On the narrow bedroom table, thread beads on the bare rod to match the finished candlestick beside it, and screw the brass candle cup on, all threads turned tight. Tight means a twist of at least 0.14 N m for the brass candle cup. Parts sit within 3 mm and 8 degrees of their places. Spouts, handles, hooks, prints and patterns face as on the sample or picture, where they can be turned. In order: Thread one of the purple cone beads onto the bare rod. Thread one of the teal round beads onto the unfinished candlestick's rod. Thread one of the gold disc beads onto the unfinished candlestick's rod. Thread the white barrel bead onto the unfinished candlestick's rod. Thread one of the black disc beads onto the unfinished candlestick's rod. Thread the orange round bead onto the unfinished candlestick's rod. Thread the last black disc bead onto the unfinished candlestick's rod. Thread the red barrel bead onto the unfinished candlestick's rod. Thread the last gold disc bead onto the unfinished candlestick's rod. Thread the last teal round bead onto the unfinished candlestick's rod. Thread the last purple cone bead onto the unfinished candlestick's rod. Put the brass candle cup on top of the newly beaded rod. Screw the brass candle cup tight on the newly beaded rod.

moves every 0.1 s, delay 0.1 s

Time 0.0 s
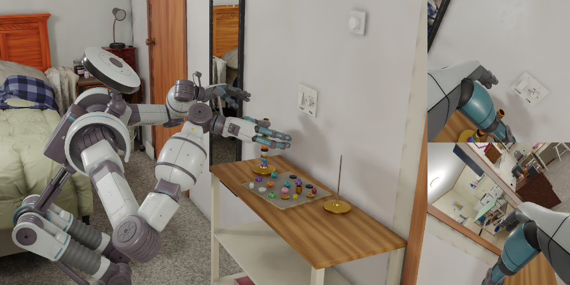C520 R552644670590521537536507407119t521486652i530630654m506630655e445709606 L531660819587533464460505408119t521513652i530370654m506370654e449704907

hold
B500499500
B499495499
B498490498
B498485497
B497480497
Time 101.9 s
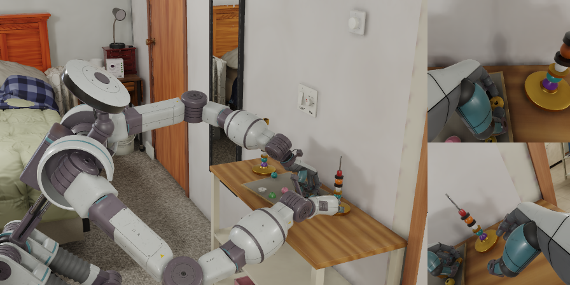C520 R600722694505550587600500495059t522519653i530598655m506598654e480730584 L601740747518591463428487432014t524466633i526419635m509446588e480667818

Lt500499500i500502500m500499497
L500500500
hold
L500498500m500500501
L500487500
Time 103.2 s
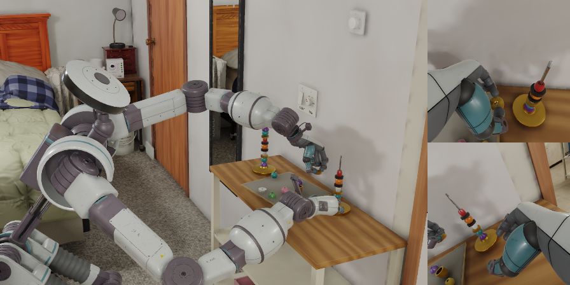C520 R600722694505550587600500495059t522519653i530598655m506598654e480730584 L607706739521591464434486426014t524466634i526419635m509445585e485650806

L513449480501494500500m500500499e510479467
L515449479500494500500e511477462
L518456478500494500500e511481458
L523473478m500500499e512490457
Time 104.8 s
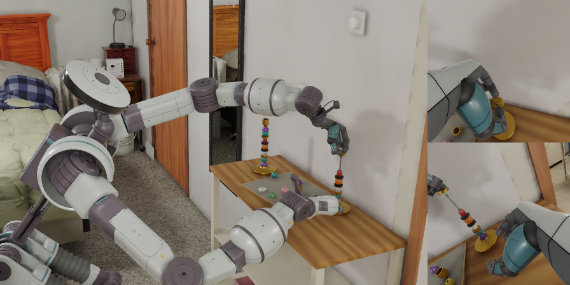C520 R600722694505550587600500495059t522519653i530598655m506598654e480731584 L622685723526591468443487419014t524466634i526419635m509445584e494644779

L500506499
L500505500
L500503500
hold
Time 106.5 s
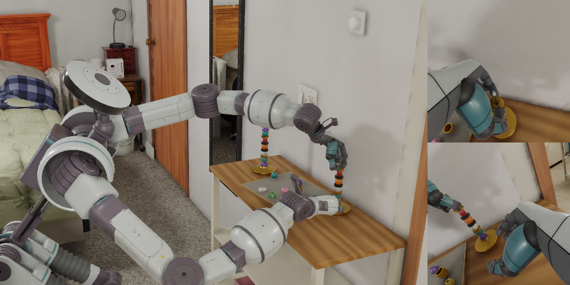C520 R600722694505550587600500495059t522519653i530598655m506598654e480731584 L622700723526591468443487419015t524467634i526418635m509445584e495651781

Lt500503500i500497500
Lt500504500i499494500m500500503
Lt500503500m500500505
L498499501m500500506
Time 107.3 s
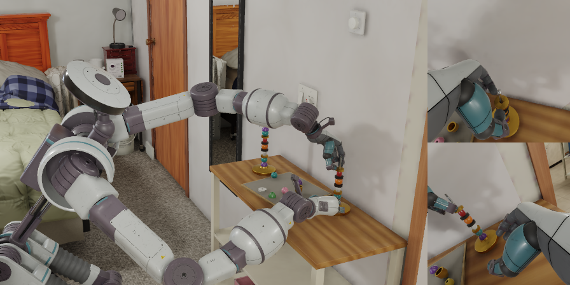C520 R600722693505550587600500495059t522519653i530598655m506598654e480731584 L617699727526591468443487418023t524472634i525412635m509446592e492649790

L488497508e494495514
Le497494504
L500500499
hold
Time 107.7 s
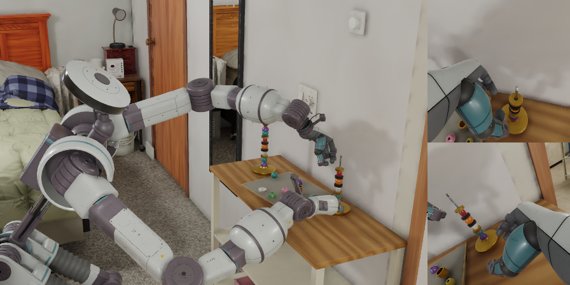C520 R600722693505550587600500495059t522519653i530598655m506598654e480730584 L613698730526591468443487419023t524472634i525412635m509446593e490647794

hold
Lt500502504i499496506
Lt500513515i497483516
Lt502529519i497469517
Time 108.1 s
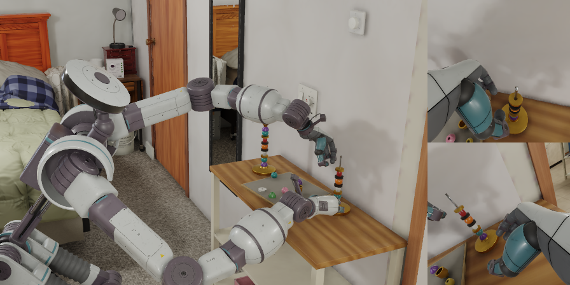C520 R600722694505550587600500495059t522519653i530598655m506598654e480730584 L613698730526591468443487419026t524473636i524409640m509446593e490647794

Lt498534513i498470510
Lt497526503i500478501
hold
Lt498506498
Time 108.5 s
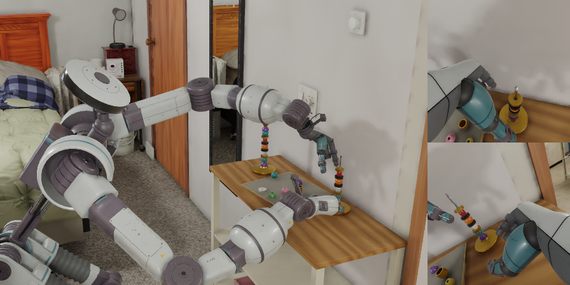C520 R600722694505550587600500495059t522519653i530598655m506598654e480730584 L613698730526591468443487419081t523510653i521372653m509446593e490647794

Lt499503499
hold
hold
hold
L493504509500498500500t500493502i500502501
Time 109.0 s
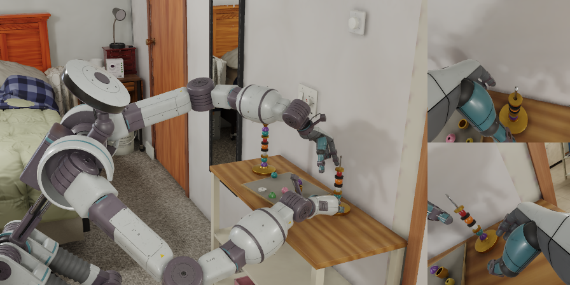C520 R600722694505550587600500495059t522519653i530598655m506598654e480730584 L613698730526591468443487419085t521514652i522372653m509446593e490647794

L484508519501495499500t500490502i500505502
L475511531501492498500t500488501i500508501
L469513537501491498500t500488500i500510501e481500538
L467515540501490498500t500490500i500509500e479498538
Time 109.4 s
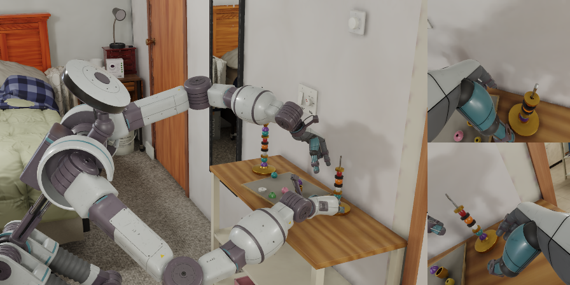C520 R600722694505550587600500495059t522519653i530598655m506598654e480731584 L602703743532591472453490412063t521498653i522384656m509446593e484647806

L467517540502490498500t500490500i500506499e479501536
L467515539502490498500t500490500i500506499e478502535
L466517539502490498500t500489500i500508499e478503533
L467515540501490498500t500490500i500509500e478504531
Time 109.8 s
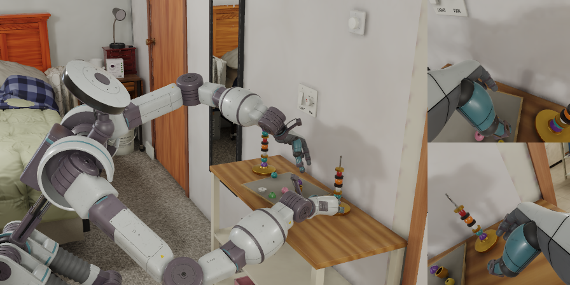C520 R600722694505550587600500495059t522519653i530598655m506598654e480730584 L590709757539590479464493407048t521487653i522392655m509446593e475648820

L467516540501490498500t500490500i499510500e477504530
L467517540502489499500t500491500i500510500e477507529
L468516539502490498500t500492500i500511500e478507526
L467517540502490498500t500493500i501511500e477506525
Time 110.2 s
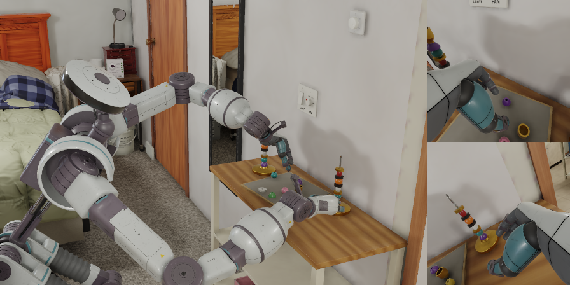C520 R600722694505550587600500495059t522519653i530598655m506598654e480731584 L577715773545588486477496403030t521476653i522405655m509446593e465651832

L467515540501490498500t500501500i500502500
L468515539501489499500t500497499i500505499m500500497
L469516537502490499500t500499500i500503500m499500500e477510522
L476513529502492499500t500499500i500501500m500500501e482507516
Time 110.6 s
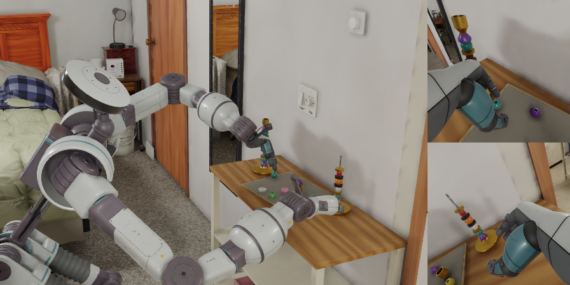C520 R600722694505550587600500495059t522519653i530598655m506598654e480730584 L562722791549587495493499400023t521472653i522412655m508446592e455654843

L483509521501494499500t500497500i500504500m500500499e486504512
Re500503501 L491505511t500498500i500502500m500500501e493502505
Lt500497500i500503500m500500499
L499502500t499500500i500499500m500500501
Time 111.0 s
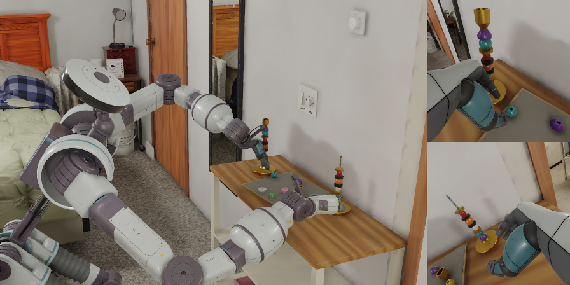C520 R599722694505550586600500495059t522519653i530598655m506598654e480731585 L559724795550587498497499400020t521470653i522414655m508446592e451655846

Lt500501500m500500501
L502501500t500501500
L513504500
L523510499
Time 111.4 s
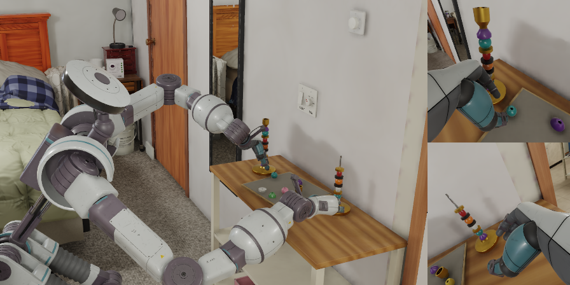C520 R599722694505550587600500495059t522519653i530598655m506598654e480731585 L561724796550587498497499400021t521471653i522413655m508446593e452656845

L522521499e516508489
L514528499e512509491
L506525500e508510495
L501517500t500498500i500501500e504508498
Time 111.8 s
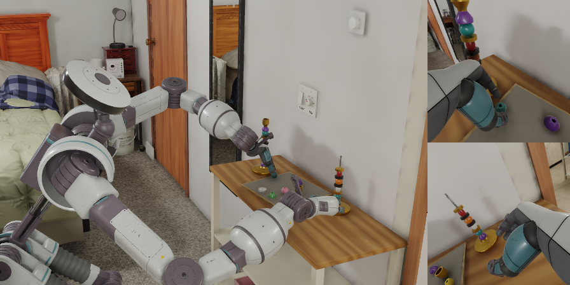C520 R600722694505550587600500495059t522519653i530598655m506598654e480731584 L568734795549587498497500400021t521471653i522413655m508446593e457659842

L499510500t500495500i500505500e501505500
Le500500500
L500504501t499496500i500505500
Lt499495500i501505500
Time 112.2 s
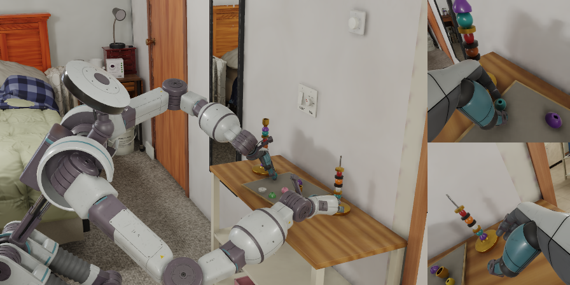C520 R600721693505550587600500495059t522519653i530598655m506598654e480731584 L567735795550587497496499400015t522468653i523418655m508446593e457660842

Li501505500
Lt499495500i501505500
L501503501t499497499i500501500
Lt499493498i500504499m500500498
L501502502t500490497i501507497m500501496
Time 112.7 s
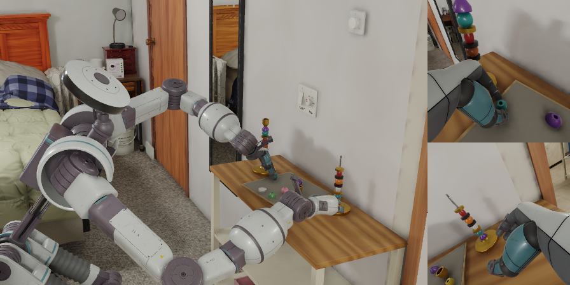C520 R600722694505550587600500495059t522519653i530598655m506598654e480731585 L567735795550587497496499400013t523467654i524421655m508446593e457660842

Lt499490498i501507498
Lt499490498i501508498m500500496
Lm500500496
Lm500500496
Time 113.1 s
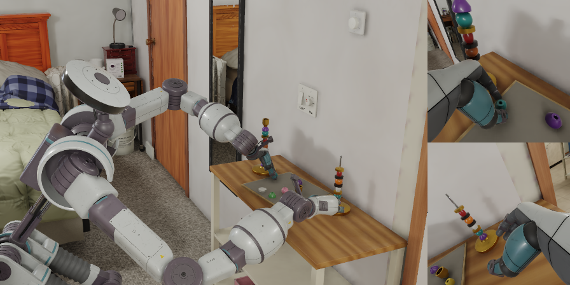C520 R600722694505550587600500495059t522519653i530598655m506598654e480731585 L567735795550587497496499400011t523466653i523421655m509446588e457660842

Lm500500496
L500499500
L501488500m500500496
L502473497t500492498i501507498m500500496
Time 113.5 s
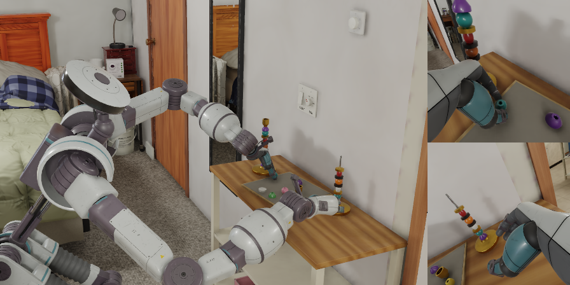C520 R600722694505550587600500495059t522519653i530598655m506598654e480731585 L567734795550587498497499400011t522465653i523421655m509446583e457659842

Re500500500 L508459488500503500500t501493499i501506499m500499497e501482495
L514455478500506500500t500496499i500504499m500499500e507477489
L522458469501508500500m500499502
L527466463501509500500m500500503
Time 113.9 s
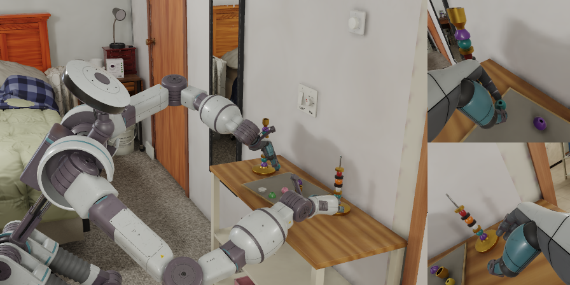C520 R600721694505550587600500495059t522519653i530598655m506598654e480731585 L571719789550587495491499400012t522465653i523421655m509445580e460652838

L529471460500510500500t501495499m500500503e520488477
L529469460500511500500t501494499i501505499e519486476
L527468460500511499500t501493499i501506499m500499500e517484476
L527467460499510499500t501492498i501507498m500500498e517485475
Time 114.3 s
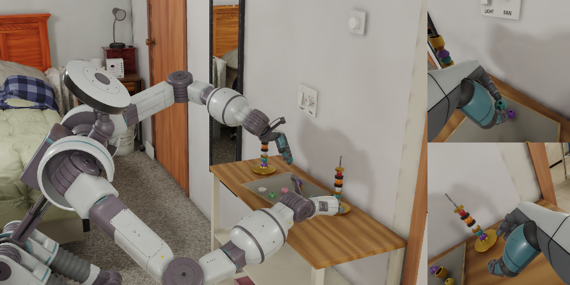C520 R600722694505550587600500495059t522519653i530598655m506598654e480731585 L583706773548587489477500403012t522465653i523421655m509445583e468646828

L527469460499510499500i501508498m500499497e517487474
L528470460500511499500t501491498i501509498
L529469460500511499500m500499498
L528469461500510500500e517490470
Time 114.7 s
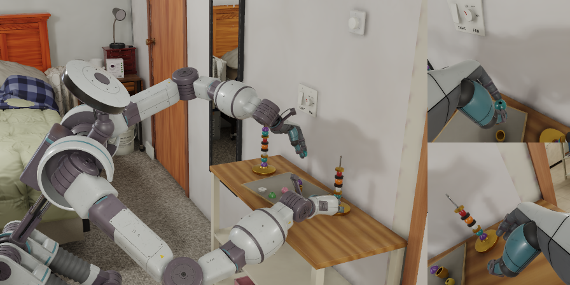C520 R600722694505550587600500495059t522519653i530598655m506598654e480731585 L595693756546587481463500407012t522465653i523421655m509444580e476641816

L528468461500510499500m500500499e516489469
L528469460500510499500e515490468
L529471460499510499500e516493466
L530475461499509499500e516494463
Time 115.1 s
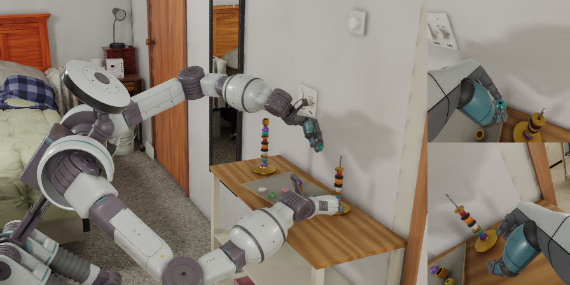C520 R600722694505550587600500495059t522519653i530598655m506598654e480731585 L606680739542587475450500414012t522465653i523421655m509444579e483637802

L531487466500506499500
L530499473500504499500
L522511483
L512515493
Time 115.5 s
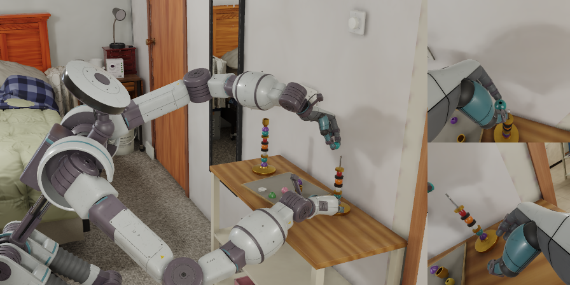C520 R600722693505550587600500495059t522519653i530598655m506598654e480731584 L619676726540587471443499418012t522465653i523421655m509444579e490639788

L504512499
Lt501494499i501506498
Lt501496500i501504499m500501501
Lm500501503
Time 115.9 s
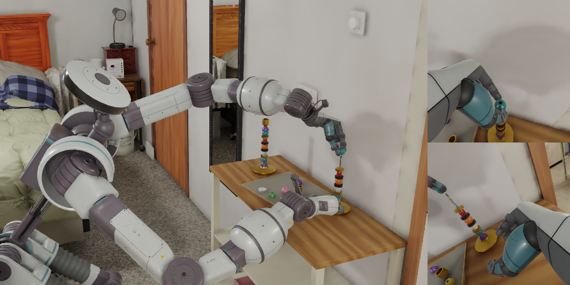C520 R600722694505550587600500495059t522519653i530598655m506598654e480731585 L620680725541587471443499418012t522465653i523421655m509444579e490641788

Li500504499m500501504
L500502500t501495499
L500505500
L500506500
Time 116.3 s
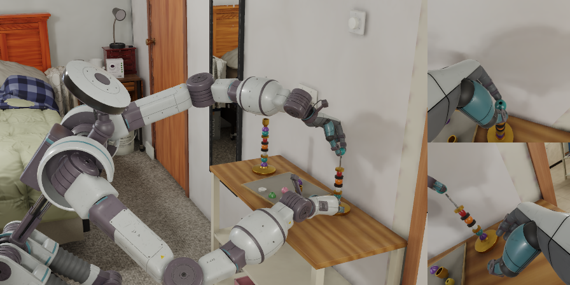C520 R600722694505550587600500495059t522519653i530598655m506598654e480731585 L620680724541586471443500418012t523465654i523421655m509445583e490641788

L500506500t500496499m500500502
L500505500
hold
hold
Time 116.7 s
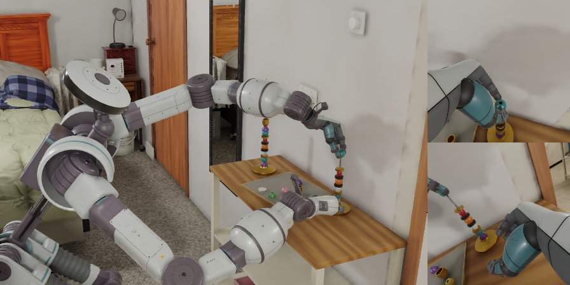C520 R600722694505550587600500495059t522519653i530598655m506598654e480731585 L620682725541587471443500418012t523466654i523421655m509446585e491642788

hold
L500507500
L500515500e501504501
L500521500e502506501
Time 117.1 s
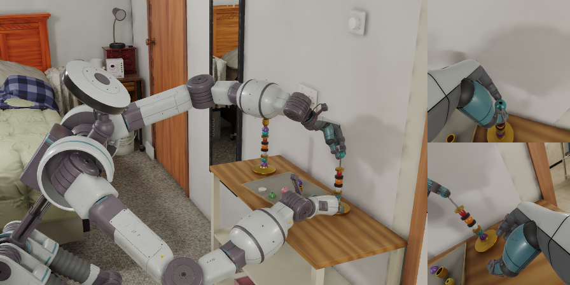C520 R600722694505550587600500495059t522519653i530598655m506598654e480731584 L620685725541587471443500418012t523465654i523421655m509445585e491643788

L500520500e502508502
L500517500e502507501
L500513500t500497499i500503499
L500507500t500499500i500501500
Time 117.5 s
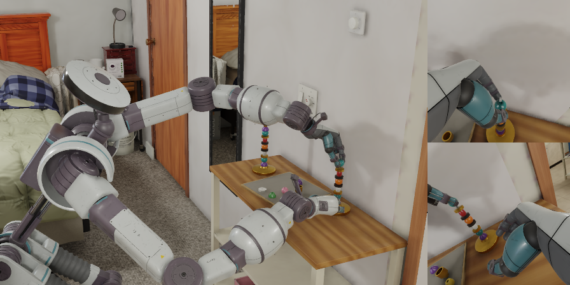C520 R600722694505550587600500495059t522519653i530598655m506598654e480731585 L621692724541587471443500418012t523466654i523421655m509445585e491646789

L500503500t500501500i500499500
hold
Lt500501500i500499500
Lt500501500i500499500
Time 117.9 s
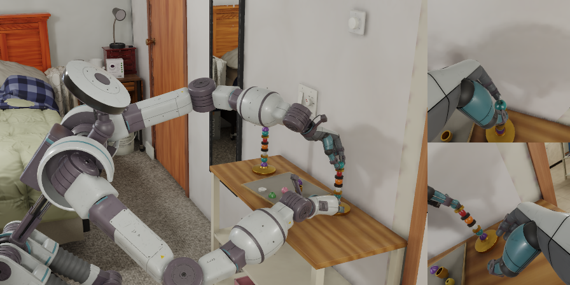C520 R600722694505550587600500495059t522519653i530598655m506598654e480731585 L621693725541586471443500418014t523467654i523419655m509445585e491646789

Lt500503500i499497500
Lt500505500i499494500m500500503
Lt499504500m500501504
Lm500501504
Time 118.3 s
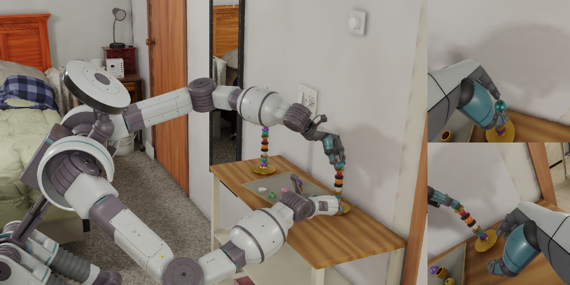C520 R600722694505550587600500495059t522519653i530598655m506598654e480731585 L621693724541586471443500418021t522471654i522414655m509446588e491646789

Lm500501504
L496500503m500500503
L487498509
L479495515m500499502
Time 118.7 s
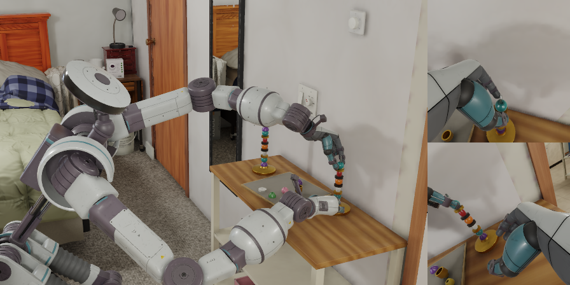C520 R600722693505550587600500495059t522519653i530598655m506598654e480731584 L618693726541587471443500418022t522472654i522413655m509447592e490646792

L477494516
L482495513e490493519
L491498506e494493509
Le498496502
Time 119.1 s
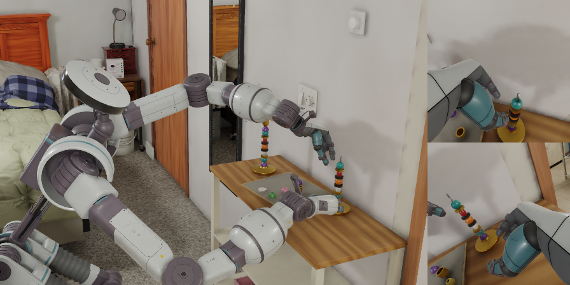C520 R600722694505550587600500495059t522519653i530598655m506598654e480731585 L611691731541586471443500418022t522472654i522413655m509446593e486643800

hold
hold
Li500499500
Lt499507501i499490501
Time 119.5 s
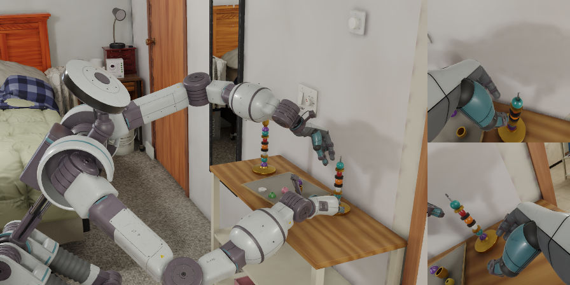C520 R600722694505550587600500495059t522519653i530598655m506598654e480731585 L611691731541586471443500418022t522472654i522413655m509446593e486643800

L500500500t499521502i499476502
Lt500533500i500469500
Lt501533497i501472497
Lt501521496i501482496
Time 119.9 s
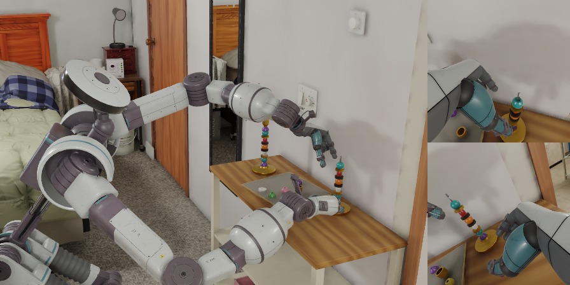C520 R600722694505550587600500495059t522519653i530598655m506598654e480731585 L611691731541586471443500418071t521504655i522379655m509446593e486643800

Li500491497
hold
hold
hold
